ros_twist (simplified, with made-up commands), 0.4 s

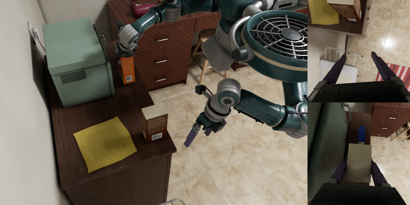R 461 -252 146, -1 -53 -85, -100 1 0, 56. L 363 278 183, 18 -11 -98, -96 -25 -14, 80. Camera 660 656 873, -23 -62 -75, -94 35 1

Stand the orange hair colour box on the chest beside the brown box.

right_twist: {linear: {x: 0.000, y: 0.103, z: 0.000}, angular: {x: 0.00, y: 0.00, z: 0.63}}
right_gripper: {position: 0.053}
left_twist: {linear: {x: 0.000, y: 0.000, z: 0.000}, angular: {x: 0.00, y: 0.00, z: 0.00}}
left_gripper: {position: 0.080}
